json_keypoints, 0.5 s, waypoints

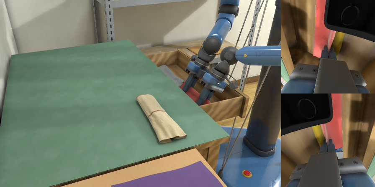R 347 -72 716, 47 -1 -88, 88 -1 47, 7. L 350 56 717, 48 -1 -88, -88 2 -48, 7. Base. Camera 917 842 1312, -30 -81 -50, -93 36 -2
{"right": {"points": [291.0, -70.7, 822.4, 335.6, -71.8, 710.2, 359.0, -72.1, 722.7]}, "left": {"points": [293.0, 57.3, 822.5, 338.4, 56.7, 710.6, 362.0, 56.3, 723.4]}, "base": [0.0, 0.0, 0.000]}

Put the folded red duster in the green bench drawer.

{"right": {"points": [291.3, -71.3, 822.6, 328.3, -71.7, 706.5, 365.1, -72.2, 725.7]}, "left": {"points": [293.2, 57.8, 822.6, 330.5, 57.0, 706.6, 367.5, 56.4, 726.0]}, "base": [0.0, 0.2, 0.000]}
